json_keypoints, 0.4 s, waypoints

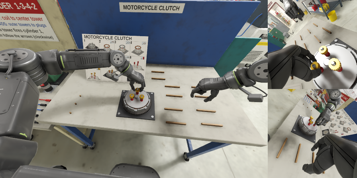R 426 -252 152, 0 0 -100, 34 94 0, 27, tips 13 12 105, 12 66 105, 5 37 62, -8 34 55, -18 33 50. L 497 27 98, 0 -1 -100, 0 100 -1, 17, tips 19 -25 104, 21 -57 106, 4 -53 105, -8 -35 47, -18 -34 43. Base. Camera 134 7 508, 66 7 -75, 10 -99 0
{"right": {"points": [425.6, -252.0, 271.5, 418.1, -273.4, 151.4, 434.0, -229.6, 151.6], "thumb": [12.7, 12.1, 104.5], "index": [12.4, 65.9, 104.9], "middle": [5.3, 36.6, 62.0], "ring": [-8.3, 33.8, 55.4], "little": [-18.0, 32.9, 50.1]}, "left": {"points": [497.3, 27.7, 217.9, 497.3, 45.4, 97.8, 497.5, 8.1, 98.1], "thumb": [18.7, -25.2, 103.8], "index": [20.6, -57.3, 105.5], "middle": [4.0, -52.7, 105.5], "ring": [-8.0, -35.0, 47.4], "little": [-18.3, -33.9, 43.2]}, "base": [0.0, 0.0, 0.000]}

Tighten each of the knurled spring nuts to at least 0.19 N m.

{"right": {"points": [424.5, -251.9, 272.0, 417.0, -273.4, 151.9, 433.0, -229.4, 152.2], "thumb": [12.5, 11.9, 104.5], "index": [12.4, 66.1, 105.0], "middle": [4.5, 36.6, 62.2], "ring": [-7.5, 33.8, 55.3], "little": [-17.7, 32.2, 50.2]}, "left": {"points": [495.1, 27.8, 218.2, 495.1, 52.1, 98.1, 495.0, 2.1, 98.4], "thumb": [15.9, -18.8, 104.3], "index": [20.3, -62.6, 105.5], "middle": [5.0, -61.7, 104.7], "ring": [-8.0, -34.6, 49.5], "little": [-17.8, -33.4, 45.3]}, "base": [0.1, 0.1, 0.000]}
